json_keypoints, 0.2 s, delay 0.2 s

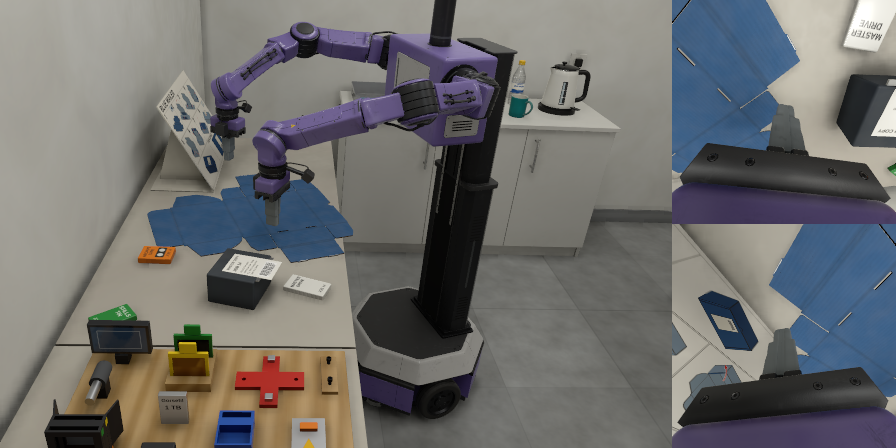R 624 -193 101, 0 0 -100, -73 68 0, 0. L 606 246 100, 0 0 -100, 68 73 0, 0. Base. Camera 956 1497 793, -34 -81 -47, -93 36 6
{"right": {"points": [623.7, -192.7, 220.6, 631.0, -199.9, 100.6, 616.4, -186.3, 100.6]}, "left": {"points": [606.5, 246.5, 220.3, 613.0, 253.8, 100.3, 599.4, 239.1, 100.3]}, "base": [0.0, 0.0, 0.000]}

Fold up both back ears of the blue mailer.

{"right": {"points": [625.2, -191.5, 135.5, 632.9, -198.8, 15.6, 618.0, -185.0, 15.5]}, "left": {"points": [608.5, 245.3, 135.1, 615.1, 252.5, 15.1, 601.4, 237.8, 15.1]}}
